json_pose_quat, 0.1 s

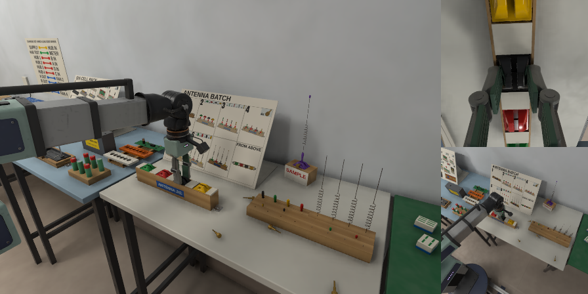R 173 629 69, 0 0 -100, 1 -100 0, 27. Base. Camera 665 128 476, -52 75 -41, 83 56 -2
{"arm": {"position": [0.173, 0.629, 0.069], "rotation": [0.002, 1.000, 0.004, 0.000], "gripper": 0.027}, "base": [0.000, 0.000, 0.000]}

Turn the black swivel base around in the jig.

{"arm": {"position": [0.173, 0.629, 0.086], "rotation": [0.002, 1.000, -0.029, -0.001], "gripper": 0.021}}
